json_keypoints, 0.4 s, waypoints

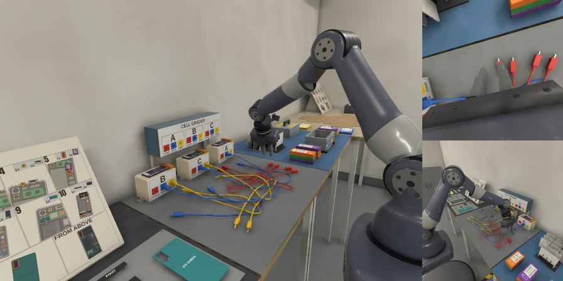R 539 -269 62, 2 -43 -90, -100 -3 -1, 22. Base. Camera 141 654 410, 59 -76 -28, -80 -60 -4
{"arm": {"points": [536.9, -217.2, 170.4, 559.8, -268.2, 62.2, 518.1, -269.3, 62.0]}, "base": [0.0, 0.0, 0.000]}

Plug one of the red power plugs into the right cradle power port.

{"arm": {"points": [531.5, -218.1, 156.2, 550.9, -270.5, 48.0, 509.2, -268.9, 47.8]}, "base": [0.1, 0.1, 0.000]}
